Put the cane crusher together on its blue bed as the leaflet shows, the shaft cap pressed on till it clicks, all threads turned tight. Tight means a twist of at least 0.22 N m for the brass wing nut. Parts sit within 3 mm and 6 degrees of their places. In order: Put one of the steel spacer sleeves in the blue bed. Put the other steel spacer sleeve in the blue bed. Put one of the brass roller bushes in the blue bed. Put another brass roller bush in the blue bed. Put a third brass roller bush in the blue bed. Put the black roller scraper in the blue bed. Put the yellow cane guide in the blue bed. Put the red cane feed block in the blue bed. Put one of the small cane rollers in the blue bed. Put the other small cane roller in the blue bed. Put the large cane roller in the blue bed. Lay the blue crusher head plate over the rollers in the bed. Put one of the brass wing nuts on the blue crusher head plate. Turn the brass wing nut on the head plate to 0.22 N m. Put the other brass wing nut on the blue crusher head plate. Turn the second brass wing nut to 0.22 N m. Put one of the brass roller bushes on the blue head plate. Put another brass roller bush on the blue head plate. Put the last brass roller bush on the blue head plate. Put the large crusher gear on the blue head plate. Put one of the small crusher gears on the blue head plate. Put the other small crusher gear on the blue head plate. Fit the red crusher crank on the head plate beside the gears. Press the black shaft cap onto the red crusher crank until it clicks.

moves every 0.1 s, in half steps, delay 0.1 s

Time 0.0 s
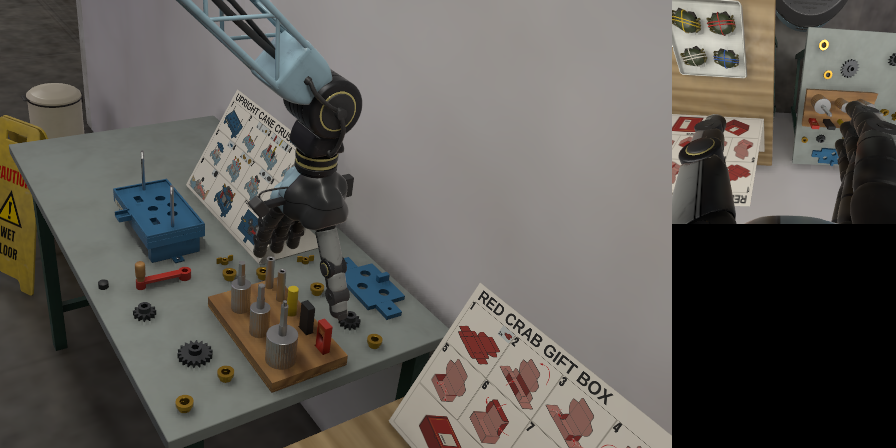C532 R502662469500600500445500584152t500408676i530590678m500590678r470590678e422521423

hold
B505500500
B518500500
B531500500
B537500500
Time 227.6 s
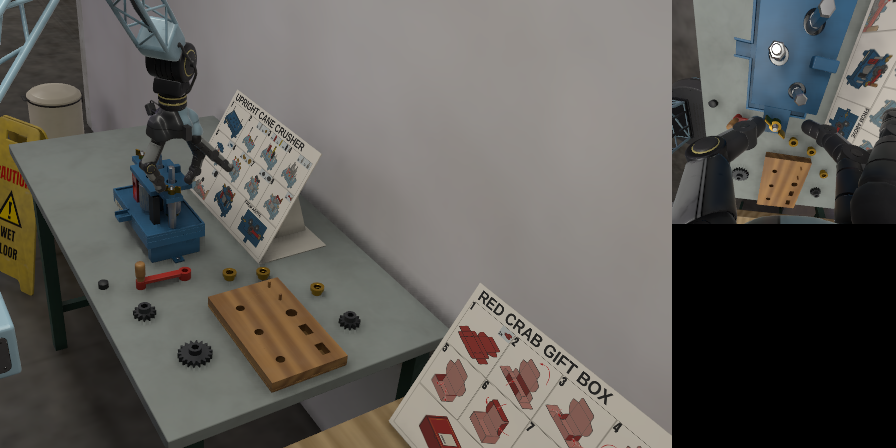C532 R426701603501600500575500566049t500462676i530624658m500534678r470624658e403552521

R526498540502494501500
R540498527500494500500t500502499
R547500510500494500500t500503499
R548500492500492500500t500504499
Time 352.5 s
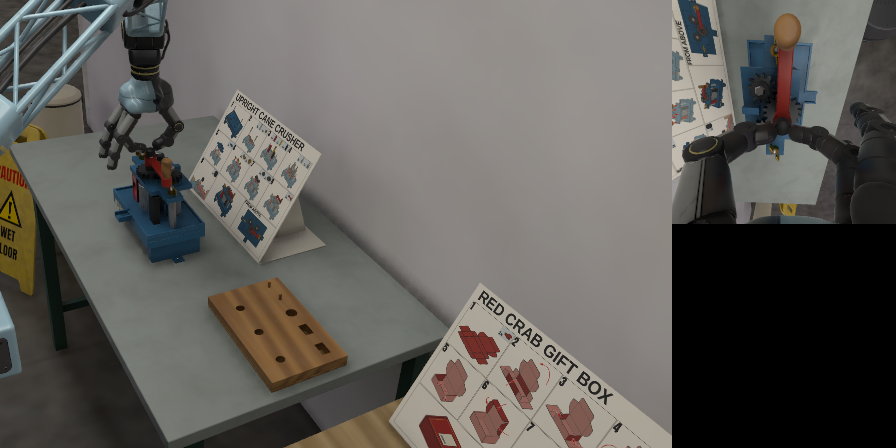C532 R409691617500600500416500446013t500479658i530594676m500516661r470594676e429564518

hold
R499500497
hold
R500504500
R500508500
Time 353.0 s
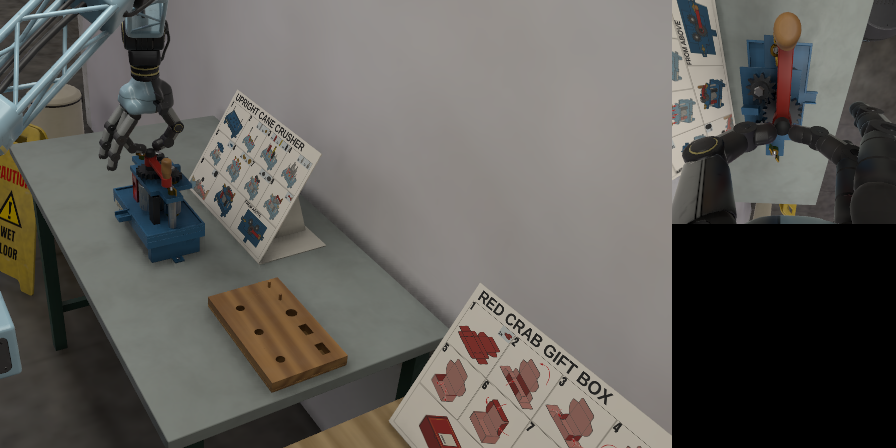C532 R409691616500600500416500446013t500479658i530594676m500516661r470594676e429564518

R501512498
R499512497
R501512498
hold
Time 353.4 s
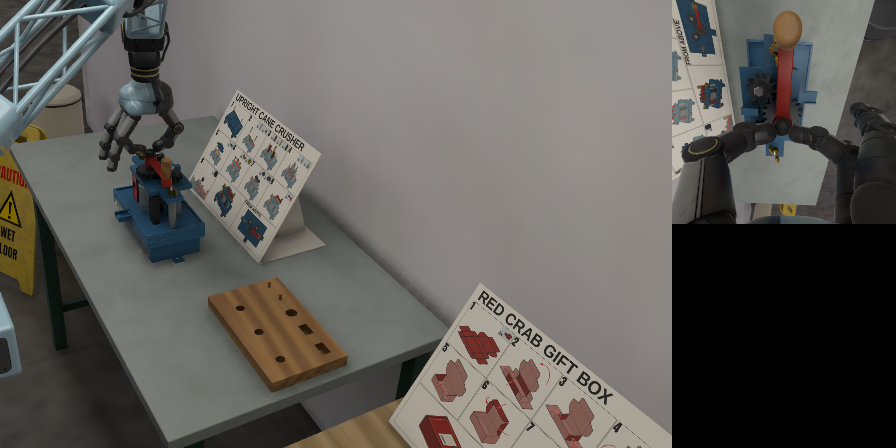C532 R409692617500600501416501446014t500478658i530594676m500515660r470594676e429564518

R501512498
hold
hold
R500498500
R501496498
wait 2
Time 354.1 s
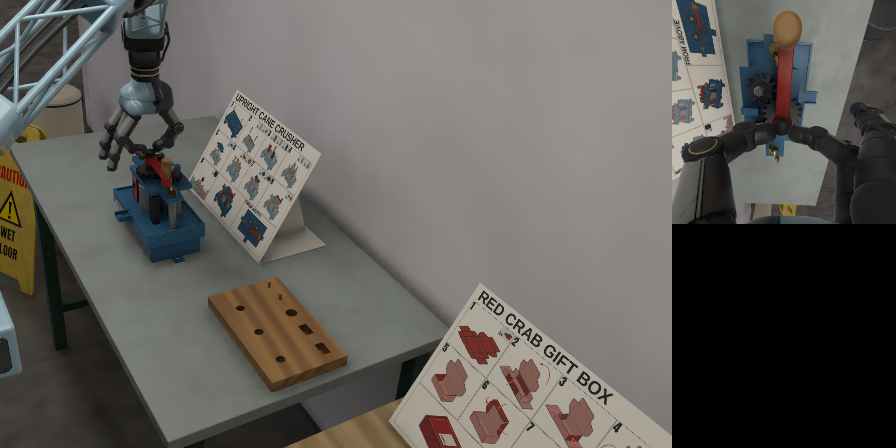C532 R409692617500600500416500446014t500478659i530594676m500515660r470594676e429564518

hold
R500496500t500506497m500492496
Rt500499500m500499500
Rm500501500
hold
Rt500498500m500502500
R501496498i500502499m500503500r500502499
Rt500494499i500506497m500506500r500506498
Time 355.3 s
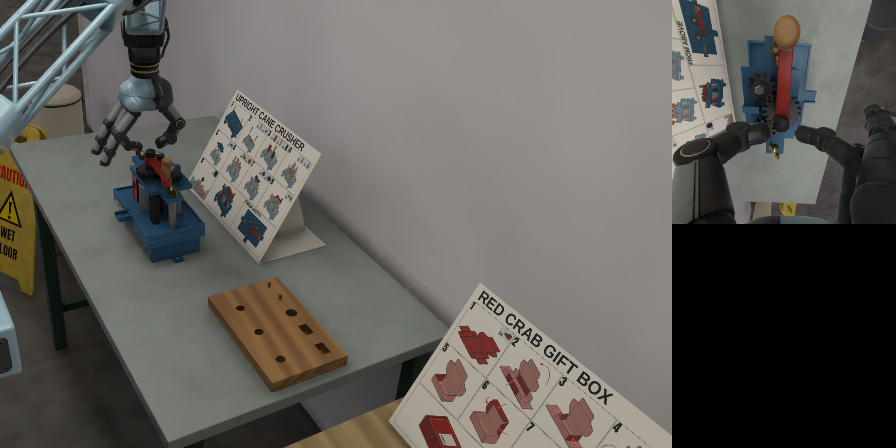C532 R409689616500600500416500446033t500470658i530611667m500526660r470610668e429563517

R500446500t500488510i500510493m500512508r500511491
R500440500t500488513i500506495m500508510r500508493
R500434500t500489514m500511514r500504497
R501430498t500494508i500502498
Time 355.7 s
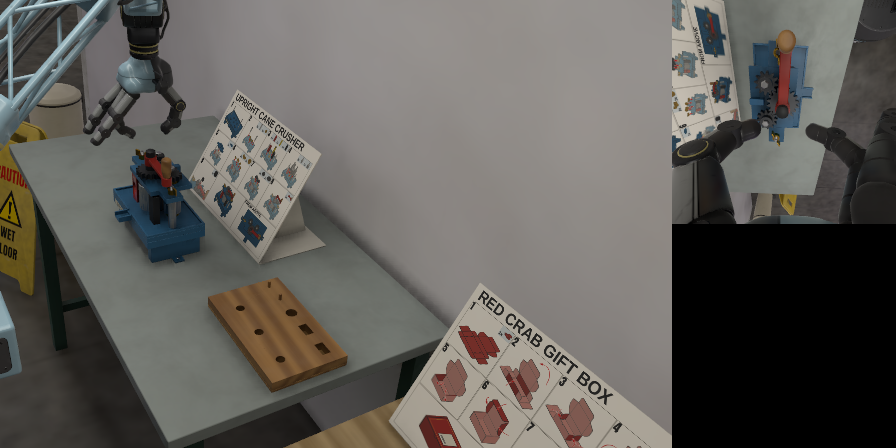C532 R409677617500600501416501446060t500456669i530623659m500539669r470623658e428558514

R500426500t500496504r500501499
R500424500t500497501
R498428499t500501499
R500454500t500503499
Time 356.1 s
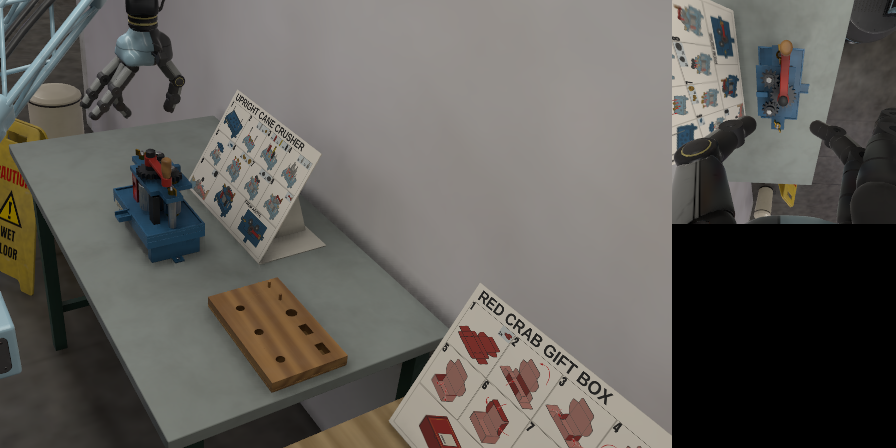C532 R409662616500600501416501446074t500449676i530623659m500546677r470624657e427552510

R500482500
Rt500502499
R500500500
hold
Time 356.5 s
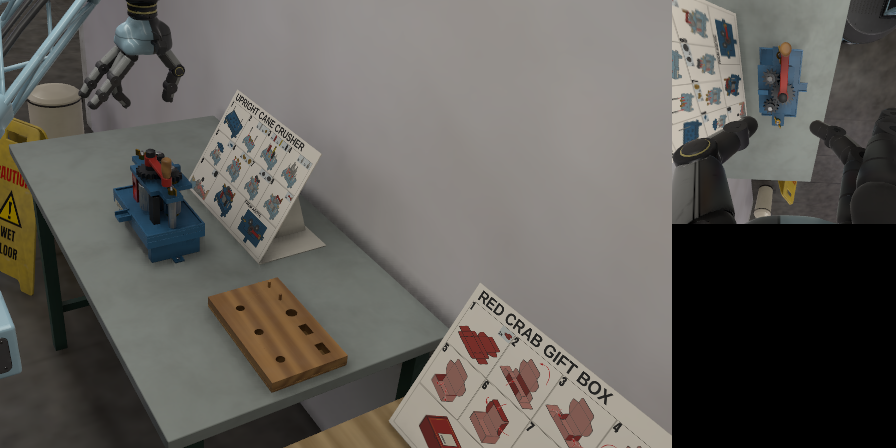C532 R409658617500600500416500446071t500452675i530623659m500546677r470624657e426550508

hold
hold
hold
hold
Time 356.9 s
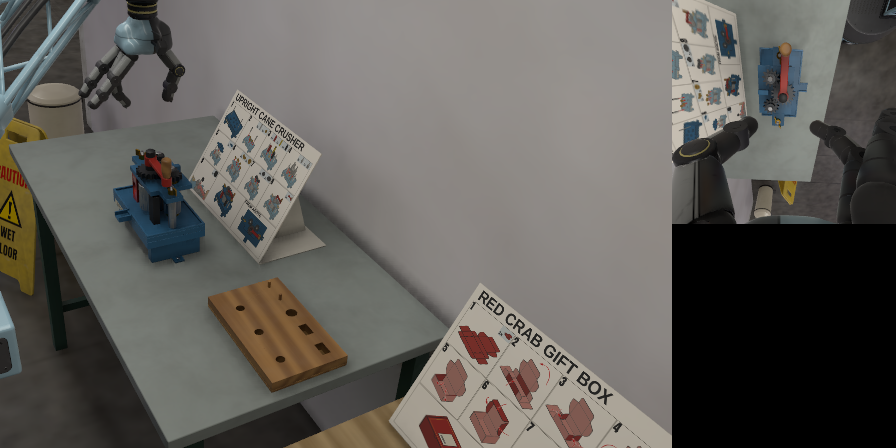C532 R409658616500600500416500446071t500452674i530623659m500546677r470624657e426550508

hold
hold
hold
hold
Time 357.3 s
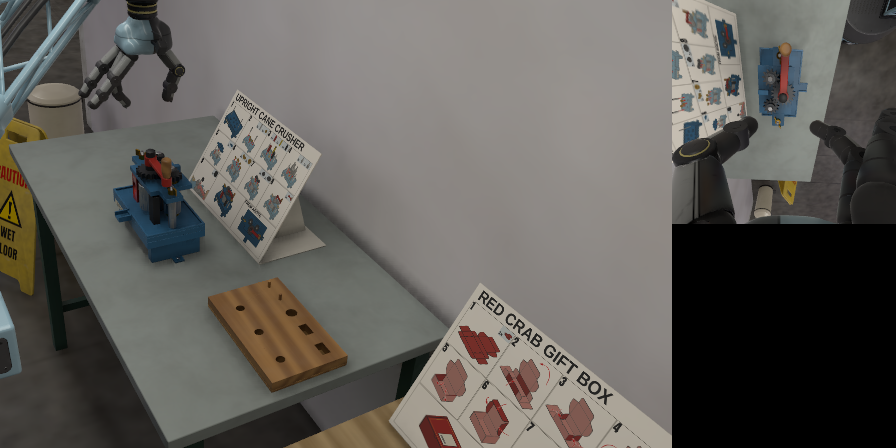C532 R409658616500600500416500446071t500452674i530623659m500546677r470624657e426550508

done
